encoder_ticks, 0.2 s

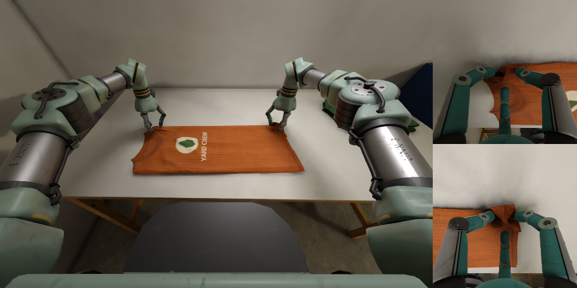R joints 95 23 -113 39 -101 103 -78, 648 -293 835, -9 0 -100, -50 -86 5, 41, tips 0 -29 147, 25 14 147, -25 14 147. L joints 92 27 -100 46 -115 108 -77, 638 297 836, -8 0 -100, 50 -87 -4, 41, tips 0 29 147, 25 -14 147, -25 -14 147. Torso joints 266. Base. Head 0 48. Camera 107 0 1299, 67 0 -75, 0 -100 0
3131,2304,759,2493,895,3215,1161,41,0,-29,147,25,14,147,-25,14,147,3095,2353,907,2566,735,3276,1177,41,0,29,147,25,-14,147,-25,-14,147,266,0,0,2048,2049,2593

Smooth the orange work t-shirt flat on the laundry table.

3156,2330,764,2553,889,3205,1199,47,0,-32,147,28,16,147,-28,16,147,3114,2376,912,2616,730,3275,1204,47,0,32,147,28,-16,147,-28,-16,147,266,0,0,2048,2047,2593
